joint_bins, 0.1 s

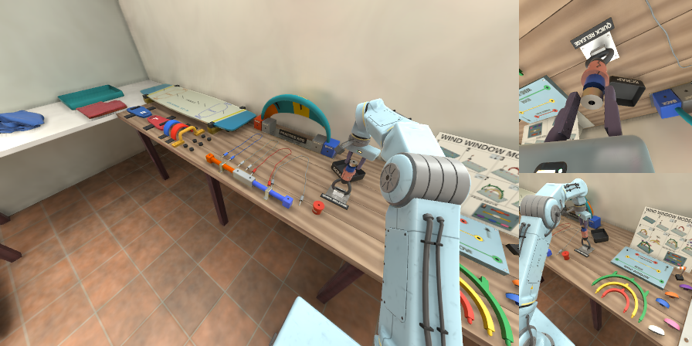R joints -25 47 0 54 -29 96 8, 648 270 1016, -1 0 -100, 21 98 0, 38. Torso joints 468. Base. Camera 6 234 1460, 58 44 -69, 60 -80 0

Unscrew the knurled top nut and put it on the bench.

125 130 119 125 134 130 165 134 128 128 128 128
